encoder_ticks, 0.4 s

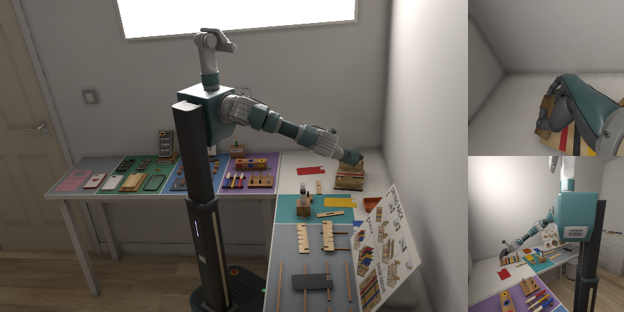R joints 49 54 -85 83 -1 -46 158, 639 -320 64, 62 31 -72, 45 -89 0, 19, tips 17 23 107, 17 69 108, 7 45 63, -10 43 56, -22 42 50. Torso joints 805. Base. Camera -1025 -1275 1115, 60 66 -46, 70 -71 -11
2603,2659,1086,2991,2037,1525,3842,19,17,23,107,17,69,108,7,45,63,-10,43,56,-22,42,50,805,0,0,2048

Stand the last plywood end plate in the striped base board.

2497,2666,1189,2995,1883,1558,3951,4,17,33,103,19,58,103,7,45,63,-10,43,55,-22,42,50,806,0,0,2048
